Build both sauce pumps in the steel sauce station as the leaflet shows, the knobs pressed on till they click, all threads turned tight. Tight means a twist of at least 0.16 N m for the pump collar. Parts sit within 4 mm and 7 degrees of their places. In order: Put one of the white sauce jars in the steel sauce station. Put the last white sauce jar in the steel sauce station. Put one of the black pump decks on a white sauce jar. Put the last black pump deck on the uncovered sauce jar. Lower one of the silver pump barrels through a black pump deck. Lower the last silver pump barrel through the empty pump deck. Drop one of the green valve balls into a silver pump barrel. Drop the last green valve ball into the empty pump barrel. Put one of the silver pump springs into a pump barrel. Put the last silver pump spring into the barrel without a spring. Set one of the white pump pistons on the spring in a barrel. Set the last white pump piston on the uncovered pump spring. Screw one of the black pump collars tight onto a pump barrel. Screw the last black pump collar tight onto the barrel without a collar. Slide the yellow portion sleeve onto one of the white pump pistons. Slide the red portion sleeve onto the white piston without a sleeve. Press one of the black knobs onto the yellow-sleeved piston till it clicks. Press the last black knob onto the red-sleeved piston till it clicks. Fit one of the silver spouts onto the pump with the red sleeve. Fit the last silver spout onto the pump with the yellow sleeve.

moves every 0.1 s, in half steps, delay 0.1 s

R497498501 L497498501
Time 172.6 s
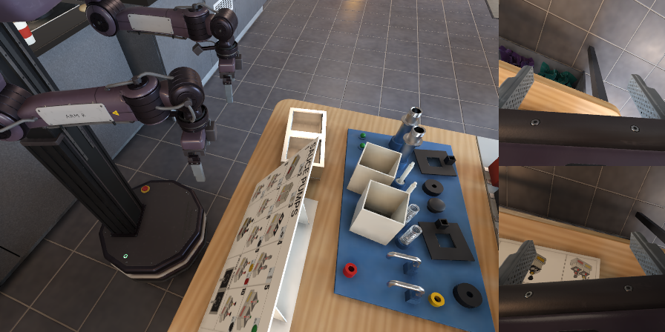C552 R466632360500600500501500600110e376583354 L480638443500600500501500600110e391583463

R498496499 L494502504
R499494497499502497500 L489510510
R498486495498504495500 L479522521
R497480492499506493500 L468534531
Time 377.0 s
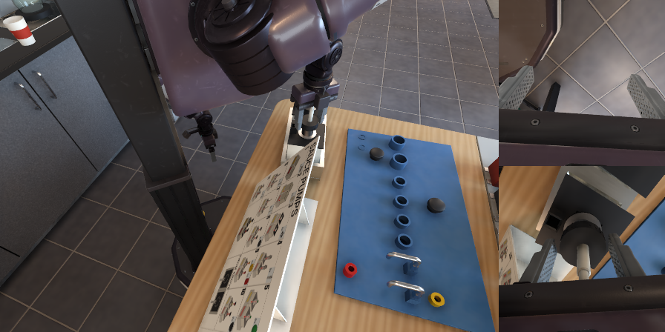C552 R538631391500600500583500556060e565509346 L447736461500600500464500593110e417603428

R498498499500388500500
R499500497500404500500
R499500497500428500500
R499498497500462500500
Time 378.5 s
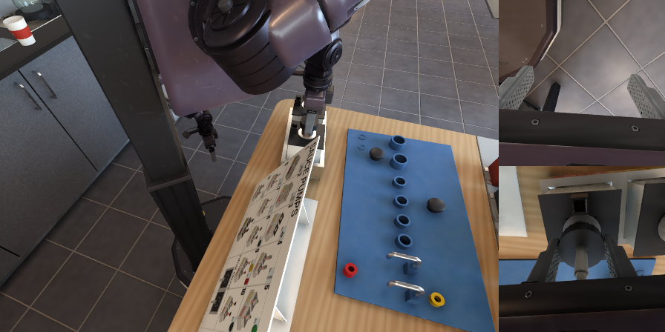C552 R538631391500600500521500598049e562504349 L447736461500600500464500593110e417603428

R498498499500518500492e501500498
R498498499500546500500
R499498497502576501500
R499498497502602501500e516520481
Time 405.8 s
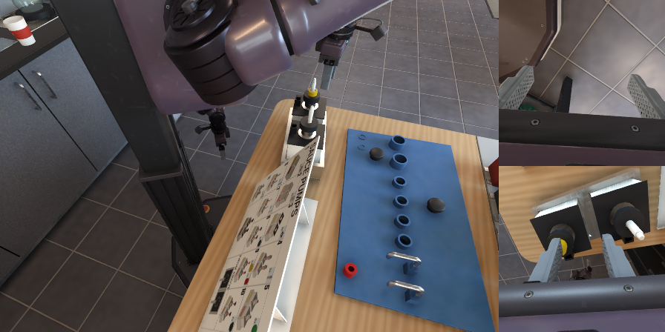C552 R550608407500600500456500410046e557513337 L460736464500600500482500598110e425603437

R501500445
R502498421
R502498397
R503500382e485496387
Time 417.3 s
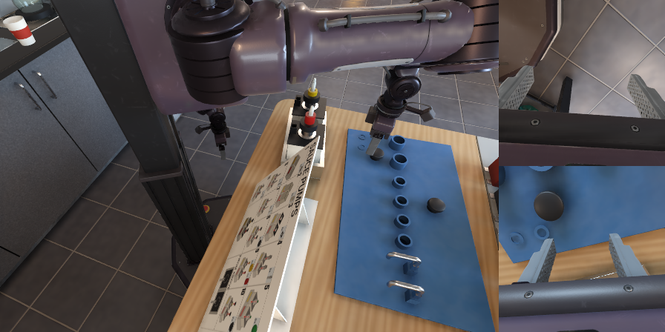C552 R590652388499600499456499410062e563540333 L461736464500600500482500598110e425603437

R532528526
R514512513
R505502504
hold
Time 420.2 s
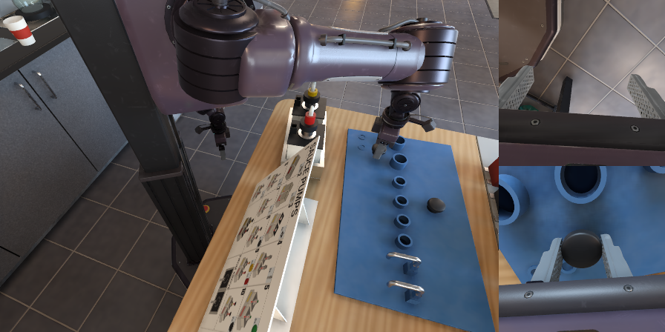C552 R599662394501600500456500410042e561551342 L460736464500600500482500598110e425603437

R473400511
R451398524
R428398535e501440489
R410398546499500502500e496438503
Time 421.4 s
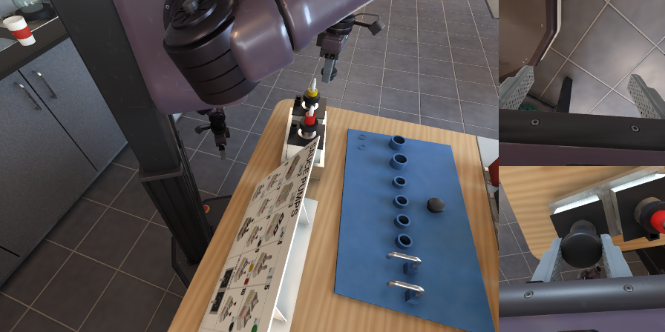C552 R549610420500600500456500410042e554515351 L460736464500600500482500598110e425603437

R476498509
R490500502
hold
hold
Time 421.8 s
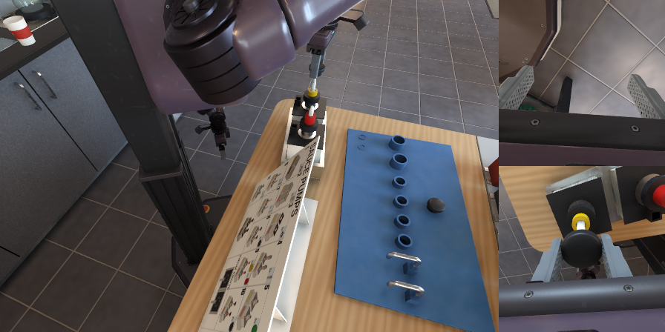C552 R545610422500600500456500410042e554516353 L460736464500600500482500598110e425603437

hold
R498500499
R498506499
R499510497
R499510497
R498508499
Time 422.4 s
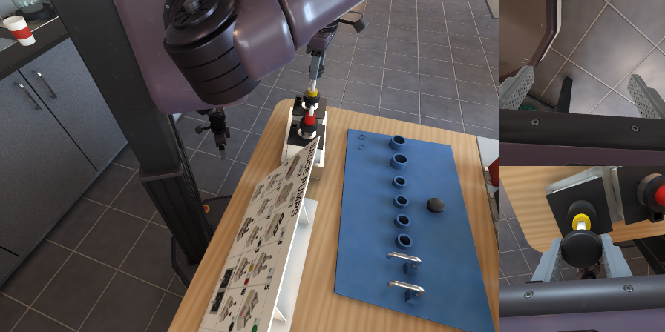C552 R545611422500600500456500410042e554517353 L460736464500600500482500598110e425603437

R498508499
R499510497
R497510496
R497510496
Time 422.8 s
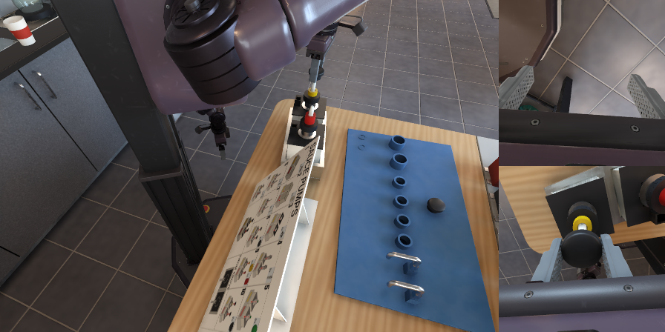C552 R545614423500600500456500410042e555518354 L460736464500600500482500598110e425603437

R499510497
R499510497
R498510499
R496510498
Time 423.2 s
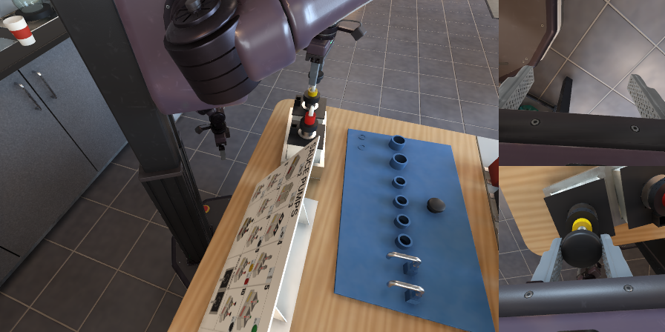C552 R545616422500600500456500410042e555519354 L460736464500600500482500598110e425603437

R497514496
R499518497
R499522497
hold
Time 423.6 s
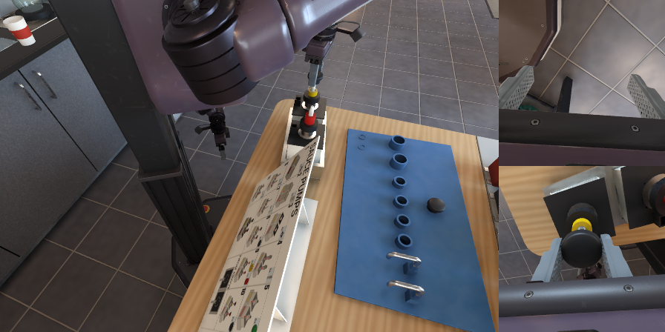C552 R545616423500600500456500410042e555520355 L460736464500600500482500598110e425603437

hold
hold
R497510496500500500520
R497500496
R498498499
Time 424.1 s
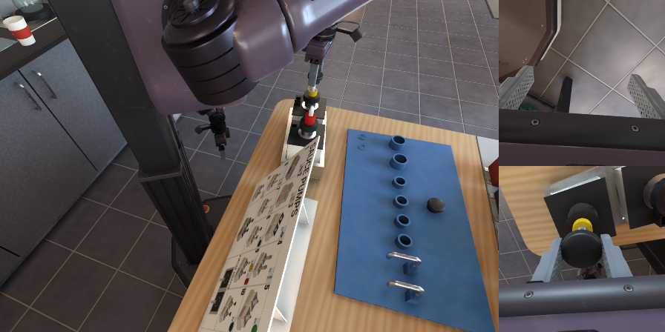C552 R545616423500600500456500410042e555520355 L460736464500600500482500598110e425603437

hold
hold
R495496496
R497488496
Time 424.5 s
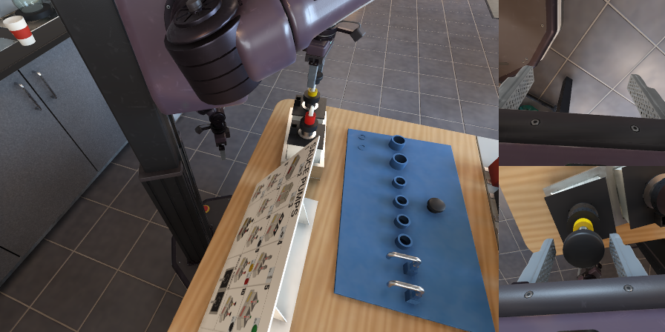C552 R545616423500600500456500410062e555520355 L460736464500600500482500598110e425603437

R499478497
R499462497
R500450496
R504458491e493470486
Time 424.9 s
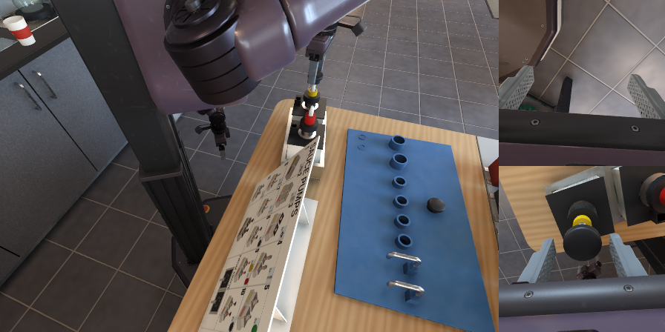C552 R545612423500600500456500410062e554517354 L460736464500600500482500598110e425603437

R516476481e492468483
R532496464e498474472
R546512449e509490458
R563528432e517506444
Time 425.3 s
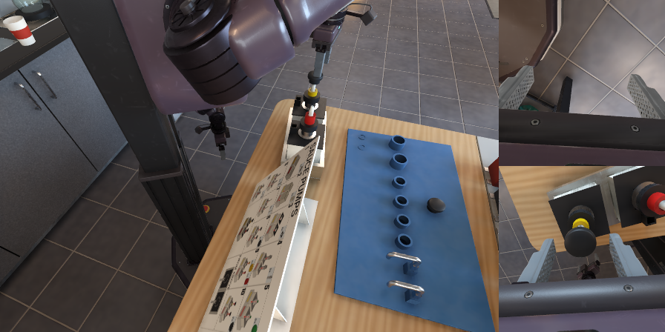C552 R550607418500600500456500410062e554511346 L460736464500600500482500598110e425603437

R575542420e523522433
R581552417e522532435
R581558417500500500500
R579560416
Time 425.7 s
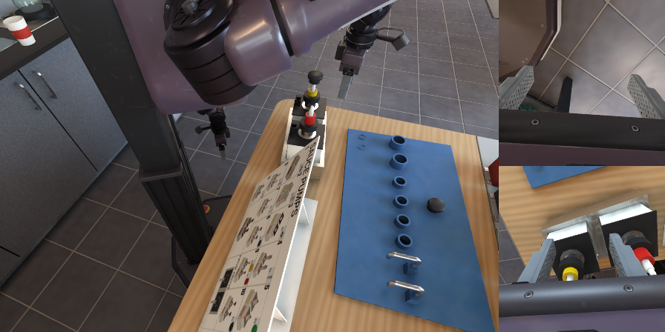C552 R567617401500600500456500410062e559517332 L461736464500600500482500598110e425603437

R579560416
R581558417
R581558417
R579560416e507546466
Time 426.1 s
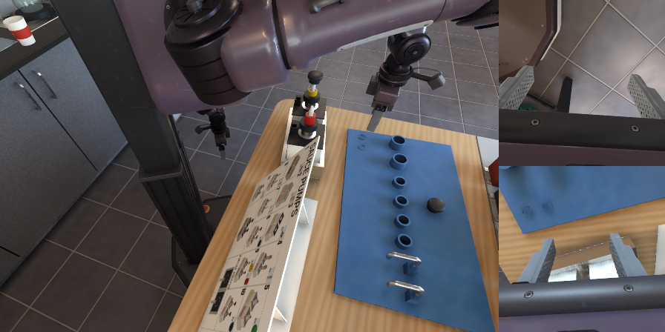C552 R586630383500600500456500410062e561524323 L460736464500600500482500598110e425603437

R581560417e507558466
R582560415e506568469
R581560417e504566482
R579560416e504566495
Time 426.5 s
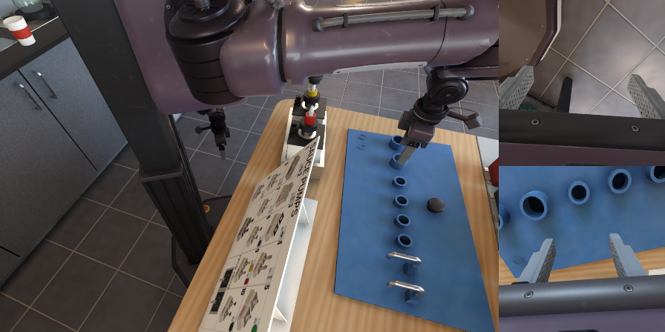C552 R602642368500600500456500410062e562534317 L460736464500600500482500598110e425603437

R577556421
R568550430e502558525
R557540445e500554533
R538526462e497542530
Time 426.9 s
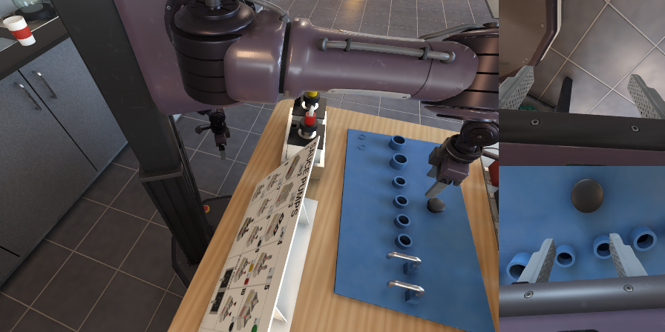C552 R621656349499600500456500410062e562550320 L461736464500600500482500598110e425603437

R521514479
R509506491
hold
hold
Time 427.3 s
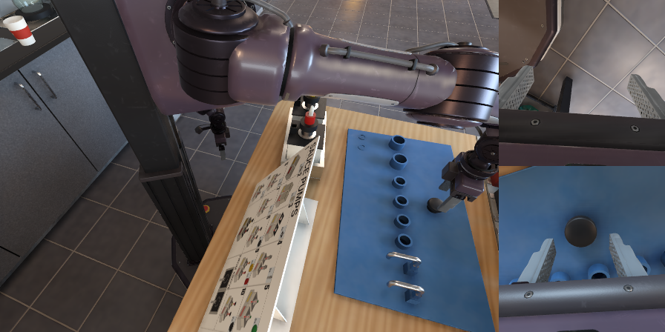C552 R625659344500600500456500410062e562554323 L460736464500600500482500598110e425603437

hold
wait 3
R496498500
hold
hold
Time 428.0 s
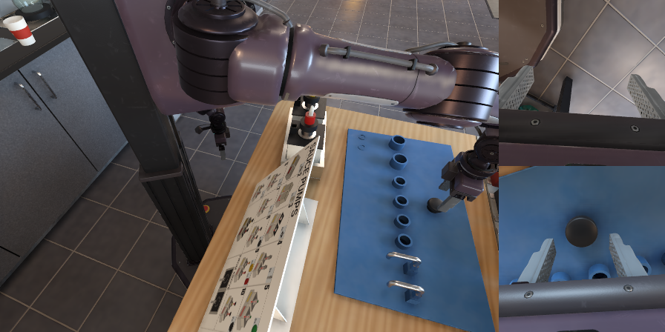C552 R625659345500600500456500410062e562554323 L460736464500600500482500598110e425603437

hold
R497512501
R497530501
R497540501
R497542501
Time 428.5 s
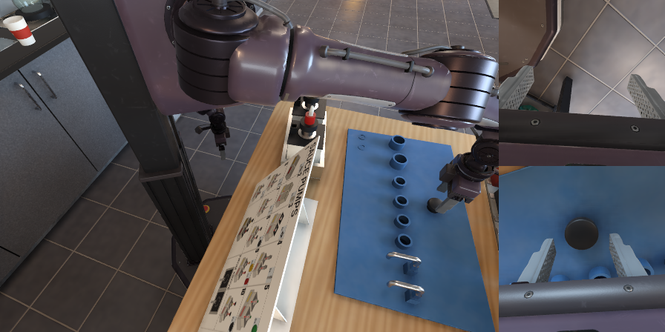C552 R625664345500600500456500410062e561558327 L460736464500600500482500598110e425603437

R497534501
R498524499
R498510499
hold
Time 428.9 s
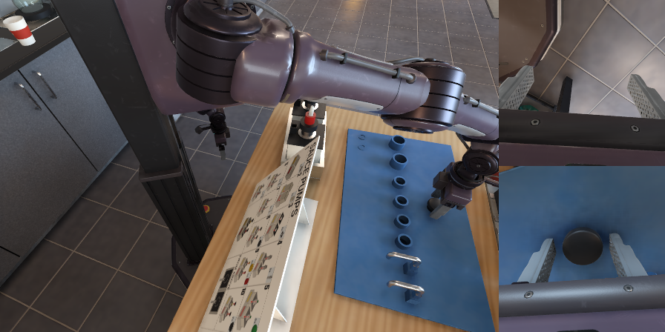C552 R625671345500600500456500410062e560564332 L460736464500600500482500598110e425603437

hold
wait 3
R496498498500500500460
R496498498500500500460
R496498500500500500460
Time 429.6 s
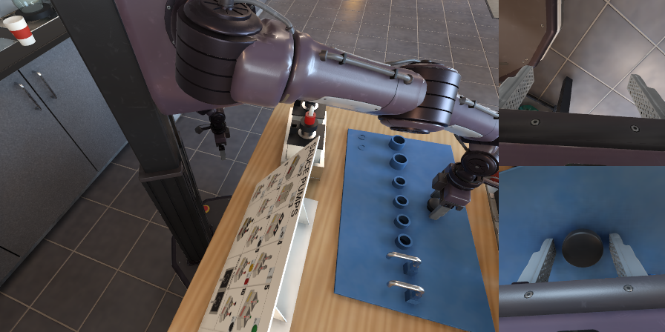C552 R625671345500600500456500410062e560564332 L460736464500600500482500598110e425603437

hold
R496498498500500500460
R498498499500500500490
R496494498500500500490
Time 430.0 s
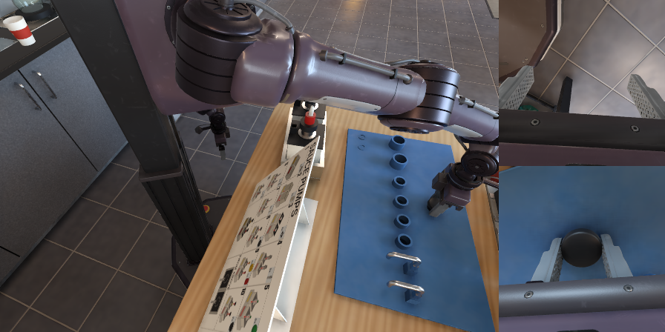C552 R626671345500600500456500410042e559565332 L460736464500600500482500598110e425603437

R496488500500500500490
R496474498
R496458500
R485444504
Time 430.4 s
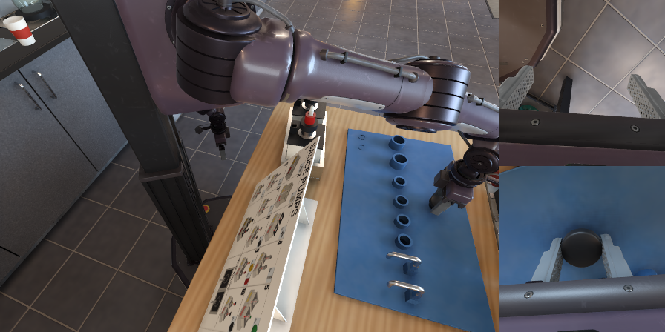C552 R625666345500600500456500410042e561559328 L460736464500600500482500598110e425603437

R467434513
R446426525
R424424539
R405424551
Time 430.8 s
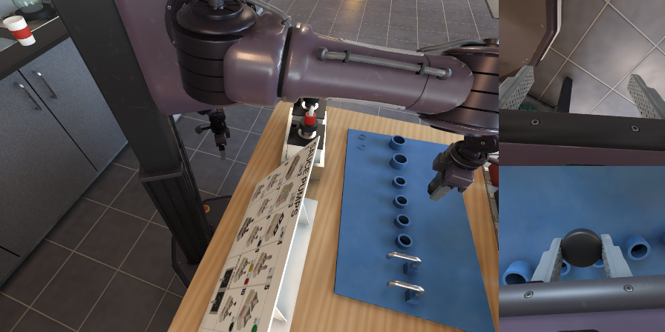C552 R615651350501600500456500410042e561546312 L460736464500600500482500598110e425603437

R393424558
R387424562
R384426563e493464486
R384426563e496448503
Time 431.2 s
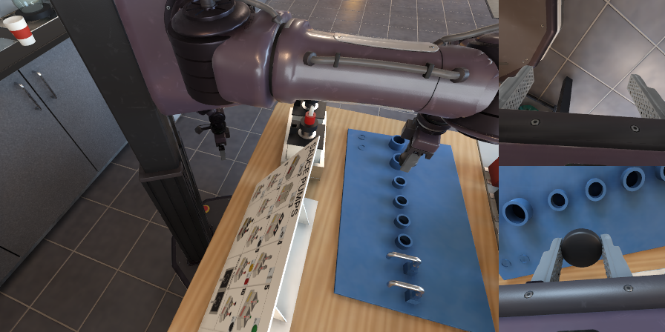C552 R591634363501600500456501410042e559537303 L460736464500600500482500598110e425603437

R384426563e499436517
R383428560e498434528
R383428562e497428540
R383438560e499442550
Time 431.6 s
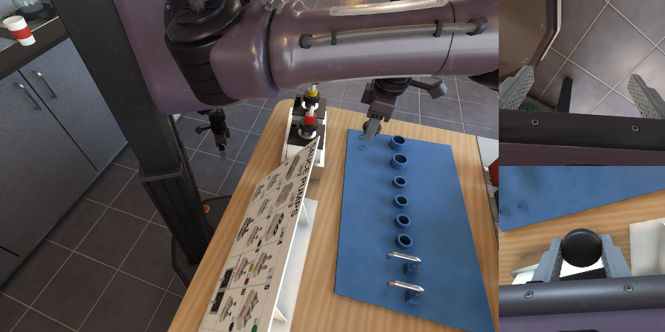C552 R566618376501600500456501410042e558522308 L460736464500600500482500598110e425603437

R385448561e499450559
R394466556e498456565
R407480547e499472564
R430492536e501490549
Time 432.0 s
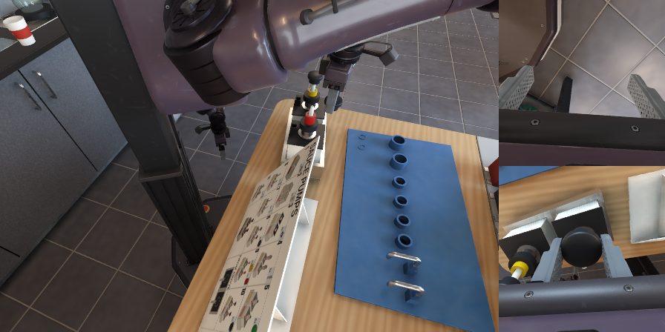C552 R544609388501600500456500410042e557513321 L460736464500600500482500598110e425603437

R454498523
R475498510
R488498501
R496500498
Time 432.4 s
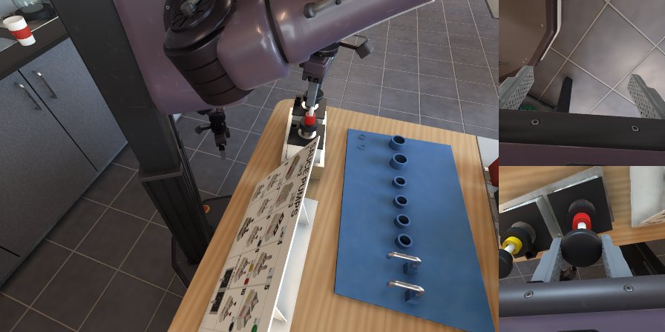C552 R538609391500600500456500410042e557513325 L460736464500600500482500598110e425603437

hold
hold
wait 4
R499502497
R499506497
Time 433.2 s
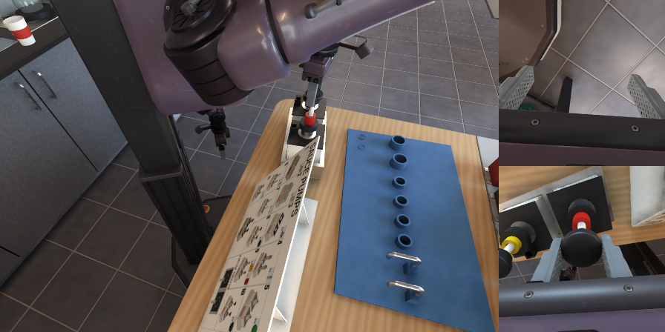C552 R538609391500600500456500410042e557513326 L460736464500600500482500598110e425603437

R499510497
R499510497
R498510499
R496510498
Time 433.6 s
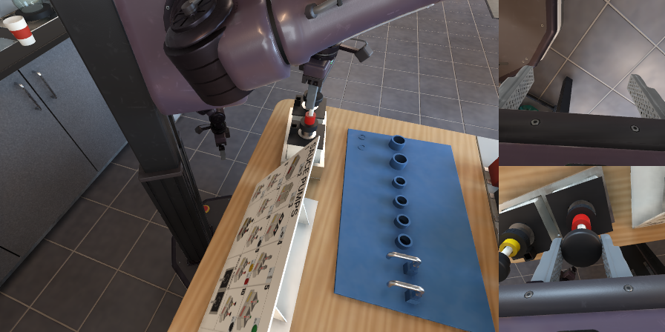C552 R538611391500600500456500410042e558514326 L460736464500600500482500598110e425603437

R497510496
R499510497
R498510499
R498510499
